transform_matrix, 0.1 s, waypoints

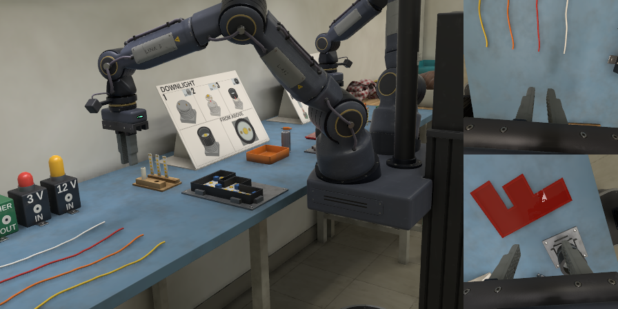R 377 -345 138, 0 0 -100, -93 36 0, 64. L 436 528 162, -1 0 -100, 100 -1 -1, 18. Base. Camera -488 1276 486, 61 -75 -27, -78 -62 -6
right matrix: -0.356 -0.935 -0.001 0.377 -0.935 0.356 0.000 -0.345 0.000 0.001 -1.000 0.138; gripper: 0.064
left matrix: 0.007 1.000 -0.007 0.436 1.000 -0.007 -0.003 0.528 -0.003 -0.007 -1.000 0.162; gripper: 0.018
base: 0.000 0.000 0.000

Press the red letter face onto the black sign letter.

right matrix: -0.119 -0.993 -0.002 0.382 -0.993 0.119 -0.001 -0.401 0.001 0.001 -1.000 0.134
left matrix: -0.004 1.000 -0.006 0.436 1.000 0.004 0.001 0.528 0.001 -0.006 -1.000 0.162; gripper: 0.019
base: 0.000 0.001 0.000
